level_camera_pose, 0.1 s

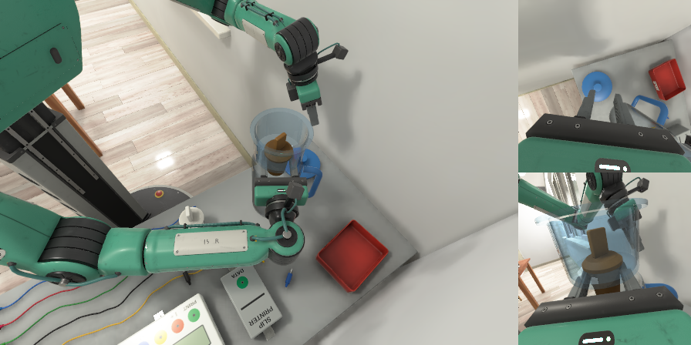R 52 486 358, -2 0 100, 100 0 2, 53. L 153 493 501, 34 94 -6, 8 -9 -99, 36. Base. Camera 1507, 1 84 54, 100 -2 0
R513621340498500600600500502053 L538623375534594494508491401036 B500500500

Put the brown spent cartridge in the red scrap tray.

R513621340498500600600500502043 L537611373524597495520490402035
